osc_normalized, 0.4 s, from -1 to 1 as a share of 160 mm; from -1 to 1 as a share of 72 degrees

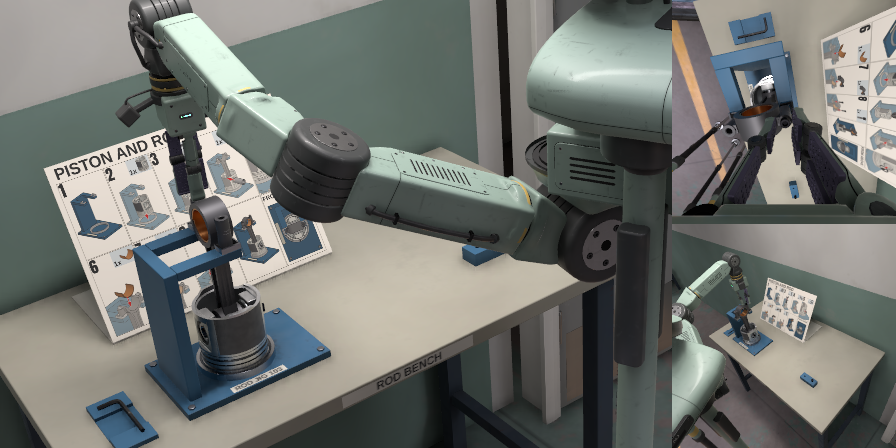R 758 123 1054, 0 0 -100, 81 -59 0, 20. Base. Camera -239 1142 1711, 53 -71 -47, -83 -54 -11

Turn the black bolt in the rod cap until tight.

[0.006, -0.007, -0.014, 0.001, 0.001, 0.703, 0.67, 0.000, 0.000, 0.000]
